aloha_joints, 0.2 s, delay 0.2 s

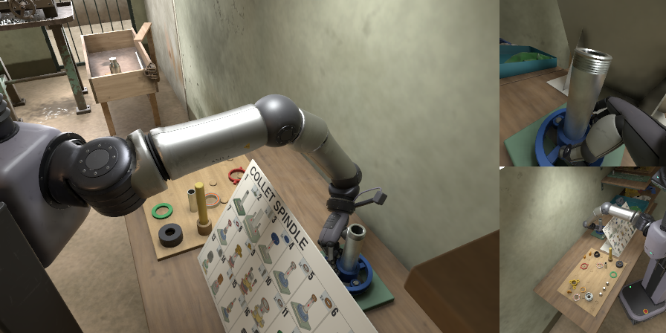R joints 110 53 -11 64 140 81 25, 223 -561 59, -39 -44 -81, -74 67 -1, 36, tips 13 4 105, 14 67 105, 6 38 52, -9 36 47. Torso joints 844. Base. Camera -295 -461 730, 76 17 -62, 21 -98 -1
[1.925, 0.930, -0.190, 1.110, 2.438, 1.408, 0.443, 0.44, 0.013, 0.004, 0.105, 0.014, 0.067, 0.105, 0.006, 0.038, 0.052, -0.009, 0.036, 0.047, 0.844, 0.000, 0.000, 0.000]

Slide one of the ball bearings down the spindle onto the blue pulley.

[2.146, 0.809, -0.267, 1.355, 2.370, 1.390, 0.524, 0.62, 0.013, -0.004, 0.105, 0.012, 0.081, 0.105, 0.006, 0.036, 0.060, -0.009, 0.034, 0.053, 0.844, 0.000, 0.000, 0.000]
